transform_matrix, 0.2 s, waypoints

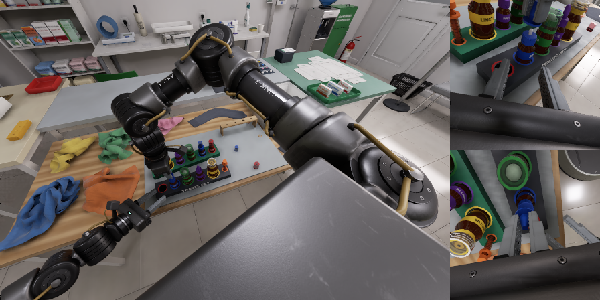R 479 -41 126, 0 0 -100, -96 30 0, 13. L 447 32 77, 37 -88 -31, -92 -38 0, 42. Base. Head -36 51. Camera 112 -44 636, 51 -37 -78, -59 -81 0
right matrix: -0.296 -0.955 -0.003 0.479 -0.955 0.296 -0.002 -0.041 0.003 0.002 -1.000 0.126; gripper: 0.013
left matrix: 0.120 -0.923 0.365 0.447 -0.282 -0.385 -0.879 0.032 0.952 0.002 -0.307 0.077; gripper: 0.042
base: 0.000 0.000 0.000
head: -0.627 0.890

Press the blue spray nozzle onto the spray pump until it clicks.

right matrix: -0.299 -0.954 0.000 0.479 -0.954 0.299 0.000 -0.041 0.001 0.000 -1.000 0.123; gripper: 0.000
left matrix: 0.119 -0.924 0.364 0.447 -0.283 -0.383 -0.880 0.032 0.952 0.002 -0.307 0.077
